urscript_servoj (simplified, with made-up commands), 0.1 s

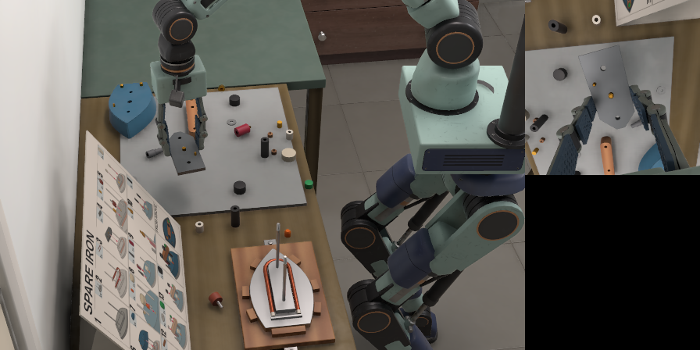R joints 5 38 24 90 -17 55 -83, 563 105 909, 1 0 -100, 96 29 1, 55. Torso joints 321. Base. Camera 419 1419 1988, -1 -75 -66, -100 1 1
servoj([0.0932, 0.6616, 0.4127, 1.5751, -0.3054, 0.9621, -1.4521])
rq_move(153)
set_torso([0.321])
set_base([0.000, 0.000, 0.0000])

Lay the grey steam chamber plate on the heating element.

servoj([0.0435, 0.6084, 0.4268, 1.6075, -0.2835, 0.9890, -1.3778])
rq_move(176)
